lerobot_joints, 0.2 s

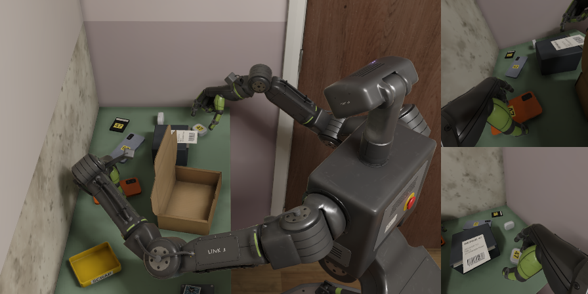R joints 44 18 -25 99 35 -79 54, 591 -69 839, 9 58 -81, 99 -14 1, 43, tips 15 7 124, 15 87 125, 6 43 74, -10 40 66, -21 39 60. L joints 61 35 -35 61 78 -78 -16, 617 251 798, -16 -27 -95, -86 52 0, 56, tips 15 2 124, 15 -96 125, 6 -43 74, -10 -40 66, -22 -39 59. Torso joints 262. Base. Camera -320 918 2001, 47 -55 -69, -76 -65 0
{"right_j1.pos": 44.0, "right_j2.pos": 17.6, "right_j3.pos": -25.0, "right_j4.pos": 98.6, "right_j5.pos": 35.3, "right_j6.pos": -78.8, "right_j7.pos": 54.0, "right_grip.pos": 45, "right_thumb_x.pos": 14.6, "right_thumb_y.pos": 6.9, "right_thumb_z.pos": 124.2, "right_index_x.pos": 14.8, "right_index_y.pos": 86.6, "right_index_z.pos": 125.5, "right_middle_x.pos": 6.3, "right_middle_y.pos": 43.2, "right_middle_z.pos": 74.2, "right_ring_x.pos": -10.0, "right_ring_y.pos": 40.4, "right_ring_z.pos": 65.9, "right_little_x.pos": -21.4, "right_little_y.pos": 39.3, "right_little_z.pos": 59.6, "left_j1.pos": 61.2, "left_j2.pos": 35.3, "left_j3.pos": -35.4, "left_j4.pos": 61.2, "left_j5.pos": 78.4, "left_j6.pos": -77.6, "left_j7.pos": -15.6, "left_grip.pos": 59, "left_thumb_x.pos": 14.8, "left_thumb_y.pos": 1.9, "left_thumb_z.pos": 124.3, "left_index_x.pos": 15.0, "left_index_y.pos": -95.7, "left_index_z.pos": 125.4, "left_middle_x.pos": 6.3, "left_middle_y.pos": -43.4, "left_middle_z.pos": 74.0, "left_ring_x.pos": -9.9, "left_ring_y.pos": -40.3, "left_ring_z.pos": 65.9, "left_little_x.pos": -21.6, "left_little_y.pos": -38.9, "left_little_z.pos": 59.3, "t1.pos": 261.7, "forward.pos": 0.0, "left.pos": 0.0, "turn_left.pos": 0.0}

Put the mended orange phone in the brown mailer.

{"right_j1.pos": 46.4, "right_j2.pos": 15.8, "right_j3.pos": -26.9, "right_j4.pos": 91.0, "right_j5.pos": 36.9, "right_j6.pos": -76.1, "right_j7.pos": 49.0, "right_grip.pos": 45, "right_thumb_x.pos": 14.4, "right_thumb_y.pos": 7.4, "right_thumb_z.pos": 124.4, "right_index_x.pos": 14.8, "right_index_y.pos": 86.8, "right_index_z.pos": 125.5, "right_middle_x.pos": 6.3, "right_middle_y.pos": 43.3, "right_middle_z.pos": 73.7, "right_ring_x.pos": -10.1, "right_ring_y.pos": 40.7, "right_ring_z.pos": 66.0, "right_little_x.pos": -21.2, "right_little_y.pos": 39.4, "right_little_z.pos": 59.7, "left_j1.pos": 61.2, "left_j2.pos": 35.4, "left_j3.pos": -35.4, "left_j4.pos": 61.3, "left_j5.pos": 78.5, "left_j6.pos": -77.6, "left_j7.pos": -15.5, "left_grip.pos": 59, "left_thumb_x.pos": 14.6, "left_thumb_y.pos": 2.0, "left_thumb_z.pos": 124.4, "left_index_x.pos": 14.9, "left_index_y.pos": -95.9, "left_index_z.pos": 125.3, "left_middle_x.pos": 6.3, "left_middle_y.pos": -43.4, "left_middle_z.pos": 74.2, "left_ring_x.pos": -9.9, "left_ring_y.pos": -40.4, "left_ring_z.pos": 66.0, "left_little_x.pos": -21.3, "left_little_y.pos": -38.9, "left_little_z.pos": 59.3, "t1.pos": 261.6, "forward.pos": 0.0, "left.pos": 0.0, "turn_left.pos": 0.0}
